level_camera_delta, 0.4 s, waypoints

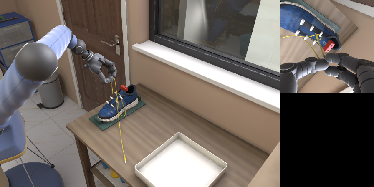R -164 720 1137, 56 80 19, 19 -35 92, 0, tips 0 -8 157, 15 5 159, -15 5 159. Base. Camera 961, -1 59 81, 100 2 0

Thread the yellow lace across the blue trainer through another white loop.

R499509499500500500501t500504496i500497497m500496498 B500500500
